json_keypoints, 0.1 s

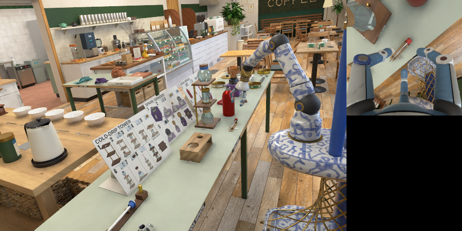R 466 -316 955, 24 8 -97, -95 -17 -25, 62, tips 0 -39 147, 34 19 147, -34 19 147. Base. Camera 84 1285 1535, 46 -81 -36, -89 -45 -12
{"arm": {"points": [436.7, -325.6, 1070.9, 504.9, -309.4, 965.3, 427.0, -323.2, 944.5], "thumb": [0.0, -38.8, 146.6], "index": [33.8, 19.5, 146.6], "middle": [-33.6, 19.3, 146.7]}, "base": [0.0, 0.0, 0.000]}

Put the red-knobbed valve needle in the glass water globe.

{"arm": {"points": [444.8, -349.5, 1035.0, 513.2, -331.0, 929.9, 434.2, -334.6, 909.5], "thumb": [0.0, -38.5, 146.6], "index": [33.7, 20.0, 146.7], "middle": [-34.0, 19.5, 146.7]}}
